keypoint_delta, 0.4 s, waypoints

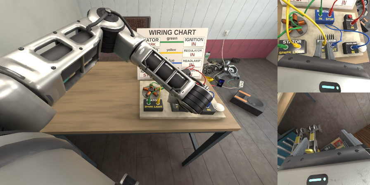R 422 149 -38, 0 100 0, 88 0 -48, 110. L 180 374 327, 17 74 66, 97 0 -25, 12. Base. Head 29 46. Camera 473, 0 72 70, 100 0 0

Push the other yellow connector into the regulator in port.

R500500500 L500504499489500504513500498 B500500500
